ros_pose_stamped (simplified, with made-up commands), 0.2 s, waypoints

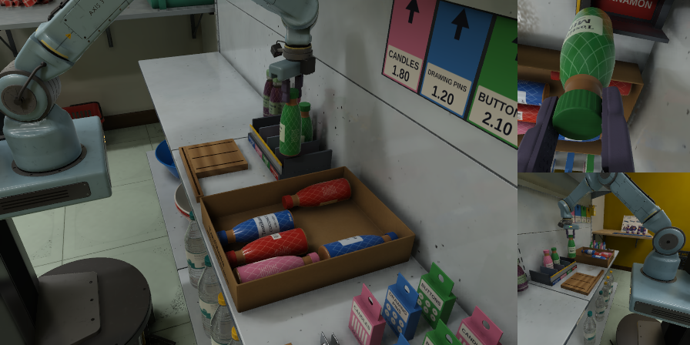R 657 -112 250, 0 -1 -100, 92 39 0, 31. Camera 232 -980 641, 29 79 -54, 94 -35 -1
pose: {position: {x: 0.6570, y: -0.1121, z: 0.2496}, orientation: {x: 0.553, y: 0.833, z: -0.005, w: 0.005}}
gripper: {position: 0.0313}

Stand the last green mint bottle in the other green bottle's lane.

pose: {position: {x: 0.6599, y: -0.0746, z: 0.2485}, orientation: {x: 0.444, y: 0.896, z: -0.005, w: 0.006}}
gripper: {position: 0.0221}
